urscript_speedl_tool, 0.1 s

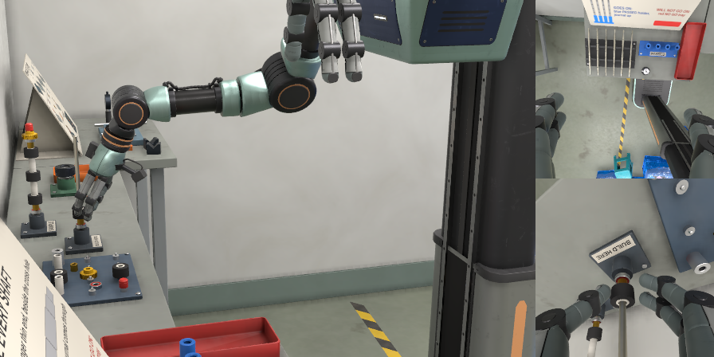R -363 497 1499, -41 91 8, -20 0 -98, 30, tips 0 -24 146, 12 24 147, -12 24 147. L 48 97 775, 0 100 0, -27 0 96, 126, tips 0 75 145, 12 -74 147, -12 -74 147. Base. Camera 1436, 0 28 96, 100 0 0

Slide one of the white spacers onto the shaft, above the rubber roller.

speedl(in_tool([0.024, 0.177, -0.005, -0.14, 0.04, -0.23]), a=5) # right
rq_move(213) # right
set_thumb([0.000, 0.030, 0.000]) # right
set_index([0.000, 0.000, 0.000]) # right
set_middle([0.000, -0.024, 0.000]) # right
speedl(in_tool([0.000, 0.000, 0.000, 0.00, 0.00, 0.00]), a=5) # left
rq_move(0) # left
set_thumb([0.000, 0.000, 0.000]) # left
set_index([0.000, 0.000, 0.000]) # left
set_middle([0.000, 0.000, 0.000]) # left
set_base([0.000, 0.000, 0.00])
